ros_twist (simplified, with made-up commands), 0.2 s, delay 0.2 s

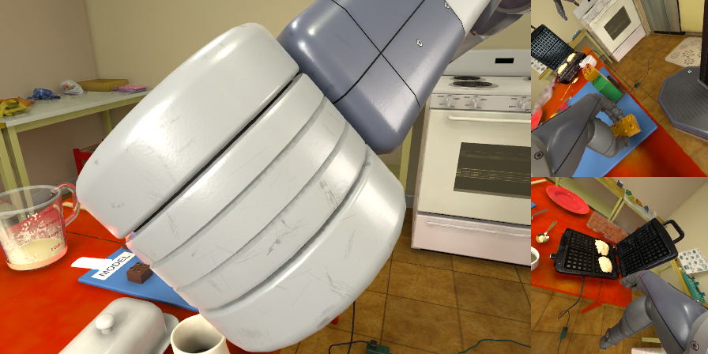R 398 -502 239, 0 0 -100, 100 -1 0, 96, tips 15 -12 123, 21 106 124, 4 106 125, -13 107 122, -28 104 102. L 324 219 36, 0 0 -100, -13 99 0, 25, tips 14 -26 124, 23 -65 126, 7 -66 125, -10 -40 57, -21 -40 52. Base. Camera -2 584 414, 58 -73 -35, -79 -62 -2

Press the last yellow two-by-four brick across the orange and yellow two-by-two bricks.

right_twist: {linear: {x: 0.000, y: 0.000, z: 0.000}, angular: {x: 0.00, y: 0.00, z: 0.00}}
right_gripper: {position: 0.096}
right_thumb: {thumb_x: 0.000, thumb_y: 0.000, thumb_z: 0.000}
right_index: {index_x: 0.000, index_y: 0.000, index_z: 0.000}
right_middle: {middle_x: 0.000, middle_y: 0.000, middle_z: 0.000}
right_ring: {ring_x: 0.000, ring_y: 0.000, ring_z: 0.000}
right_little: {little_x: 0.000, little_y: 0.000, little_z: 0.000}
left_twist: {linear: {x: 0.004, y: -0.043, z: 0.134}, angular: {x: 0.05, y: 0.00, z: 0.95}}
left_gripper: {position: 0.010}
left_thumb: {thumb_x: 0.000, thumb_y: 0.000, thumb_z: 0.000}
left_index: {index_x: 0.000, index_y: 0.000, index_z: 0.000}
left_middle: {middle_x: 0.000, middle_y: 0.000, middle_z: 0.000}
left_ring: {ring_x: 0.000, ring_y: 0.000, ring_z: 0.000}
left_little: {little_x: 0.000, little_y: 0.000, little_z: 0.000}
cmd_vel: {linear: {x: 0.000, y: 0.000}, angular: {z: 0.00}}
